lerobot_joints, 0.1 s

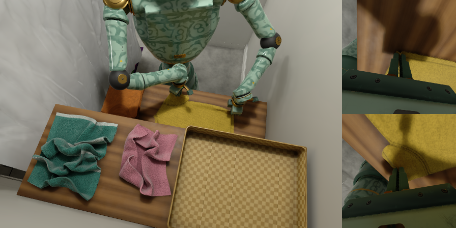R joints 67 12 -116 107 -152 85 37, 258 -18 48, 1 0 -100, 73 -69 1, 4. L joints 30 42 -54 95 75 -96 -34, 396 261 26, 1 0 -100, 97 -25 1, 5. Torso joints 415. Base. Camera 838 -103 1202, -37 2 -93, 12 99 -3
{"right_j1.pos": 67.0, "right_j2.pos": 11.8, "right_j3.pos": -115.9, "right_j4.pos": 107.5, "right_j5.pos": -151.6, "right_j6.pos": 85.1, "right_j7.pos": 37.0, "right_grip.pos": 3, "left_j1.pos": 30.4, "left_j2.pos": 41.9, "left_j3.pos": -54.0, "left_j4.pos": 94.8, "left_j5.pos": 75.2, "left_j6.pos": -96.1, "left_j7.pos": -33.6, "left_grip.pos": 5, "t1.pos": 415.2, "forward.pos": 0.0, "left.pos": 0.0, "turn_left.pos": 0.0}

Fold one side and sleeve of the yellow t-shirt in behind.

{"right_j1.pos": 69.8, "right_j2.pos": 12.5, "right_j3.pos": -115.2, "right_j4.pos": 109.2, "right_j5.pos": -149.3, "right_j6.pos": 85.6, "right_j7.pos": 34.0, "right_grip.pos": 3, "left_j1.pos": 31.2, "left_j2.pos": 42.1, "left_j3.pos": -53.8, "left_j4.pos": 95.3, "left_j5.pos": 76.4, "left_j6.pos": -97.4, "left_j7.pos": -33.0, "left_grip.pos": 6, "t1.pos": 415.3, "forward.pos": 0.0, "left.pos": 0.0, "turn_left.pos": 0.0}
